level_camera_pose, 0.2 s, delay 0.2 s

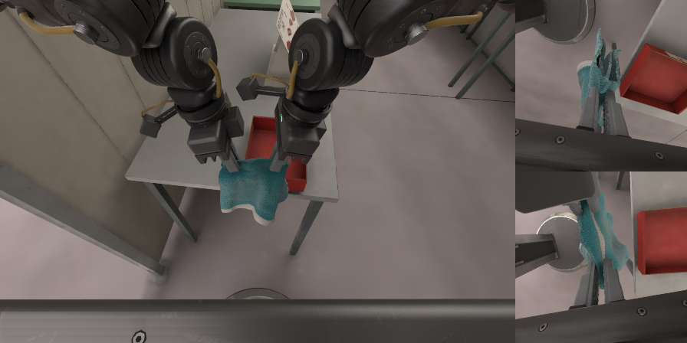R 35 335 257, -23 97 0, -1 0 100, 9. L -47 334 256, 23 97 -1, 0 1 100, 8. Base. Head 0 55. Camera 1440, 0 82 57, 100 0 0
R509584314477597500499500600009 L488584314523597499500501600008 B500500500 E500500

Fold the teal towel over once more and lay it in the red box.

R508593314477597494500506600006 L488593314523597493501507600004
